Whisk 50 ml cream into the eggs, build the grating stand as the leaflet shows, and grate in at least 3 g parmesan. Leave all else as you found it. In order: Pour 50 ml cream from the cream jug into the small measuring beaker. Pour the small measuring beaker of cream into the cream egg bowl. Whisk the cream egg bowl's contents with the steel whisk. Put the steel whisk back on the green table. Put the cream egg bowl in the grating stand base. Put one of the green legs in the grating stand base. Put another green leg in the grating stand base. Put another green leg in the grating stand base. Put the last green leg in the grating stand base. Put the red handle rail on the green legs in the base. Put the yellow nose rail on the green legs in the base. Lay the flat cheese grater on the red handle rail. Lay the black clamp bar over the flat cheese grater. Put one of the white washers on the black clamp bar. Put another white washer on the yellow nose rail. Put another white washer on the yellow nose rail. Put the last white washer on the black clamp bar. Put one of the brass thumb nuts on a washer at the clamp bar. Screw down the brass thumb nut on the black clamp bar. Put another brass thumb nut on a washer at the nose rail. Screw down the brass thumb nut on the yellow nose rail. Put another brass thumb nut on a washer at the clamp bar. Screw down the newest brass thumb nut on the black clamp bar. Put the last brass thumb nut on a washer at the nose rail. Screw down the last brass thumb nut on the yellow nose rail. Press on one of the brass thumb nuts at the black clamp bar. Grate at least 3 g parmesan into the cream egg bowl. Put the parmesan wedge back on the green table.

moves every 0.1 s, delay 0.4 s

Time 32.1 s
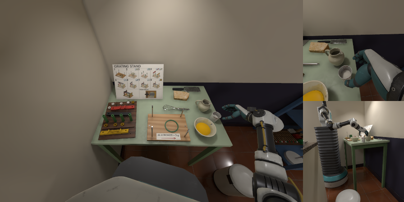C549 R628648350446579530541494591077t515501624i521593625m504593625r488593622l473591608e599612247 E514549

hold
R498498500
hold
hold
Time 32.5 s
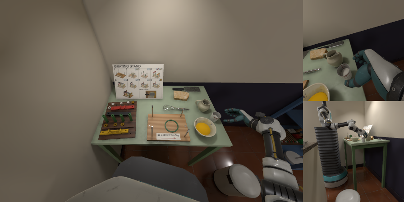C549 R630650347435566538551500586077t515501624i521593625m504593625r488593622l473591608e602611242 E514549

hold
R497499500
hold
hold
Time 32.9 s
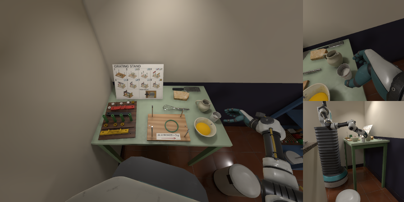C549 R630650347435566538550500586077t515501624i521593625m504593625r488593622l473591608e602611242 E514549

hold
R489506506
R480515512
R476520514
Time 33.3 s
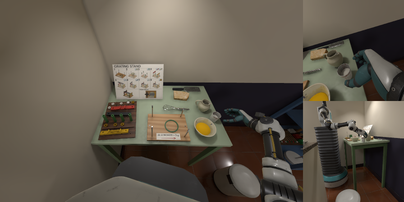C549 R630650347435566538550500586077t515501624i521593625m504593625r488593622l473591608e602611242 E514549

R479518512
R483513509
R486510507
R492505503
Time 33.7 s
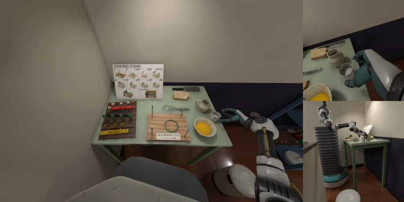C549 R626654350435566538550500586077t515501624i521593625m504593625r488593622l473591608e599613244 E514549

hold
hold
R499498499
hold
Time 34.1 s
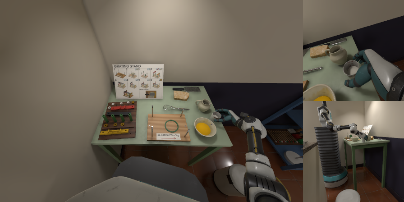C549 R620660353435566538550500586077t515501624i521593625m504593625r488593622l473591608e594616248 E514549

hold
R499498499
hold
hold
